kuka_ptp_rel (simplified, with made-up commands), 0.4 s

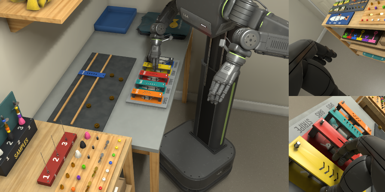R joints -62 28 6 128 51 -34 -46, 158 -231 876, -1 3 -100, 77 64 1, 48, tips 13 8 105, 20 69 105, 5 69 106, -8 34 49, -18 34 44. L joints 117 104 -102 136 -109 77 -137, 380 390 1221, 0 0 -100, -99 -17 0, 81, tips 13 10 103, 18 -89 104, 3 -90 105, -11 -90 102, -24 -88 86. Torso joints 889. Base. Camera 1077 913 1963, -43 -60 -67, -80 60 -2

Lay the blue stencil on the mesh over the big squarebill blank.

R: PTP_REL {A1 -1.50, A2 0.41, A3 1.97, A4 2.98, A5 -0.10, A6 -1.56, A7 1.64}
R: GRIP(48.8)
R: SET_thumb({thumb_x -0.1, thumb_y 1.4, thumb_z 0.0})
R: SET_ring({ring_x 0.5, ring_y -1.3, ring_z 2.5})
R: SET_little({little_x -0.5, little_y 0.3, little_z 0.9})
